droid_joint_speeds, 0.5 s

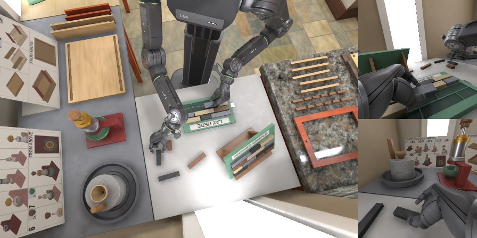R joints 35 -5 -45 62 -33 -75 133, 642 -30 43, 64 20 -74, 34 -94 4, 19, tips 12 18 104, 13 62 106, 6 37 62, -8 34 55, -18 33 50. L joints -38 29 -21 132 -47 -34 101, 341 153 50, 53 -42 -74, -83 -46 -33, 9, tips 13 -24 104, 13 -53 105, 5 -38 53, -9 -36 47, -18 -35 43. Torso joints 844. Base. Camera 718 96 938, -27 -8 -96, -29 96 0

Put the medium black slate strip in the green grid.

[0.12, -0.04, -0.10, -0.30, 0.06, 0.12, 0.16, 0.77, 0.000, 0.000, 0.000, 0.000, 0.000, 0.000, 0.000, 0.000, 0.000, 0.000, 0.000, 0.000, 0.000, 0.000, 0.000, 0.00, -0.09, 0.03, -0.14, -0.13, 0.14, 0.08, 1.00, 0.000, 0.000, 0.000, 0.000, 0.000, 0.000, 0.000, 0.000, 0.000, 0.000, 0.000, 0.000, 0.000, 0.000, 0.000, 0.001, 0.000, 0.000, 0.000]
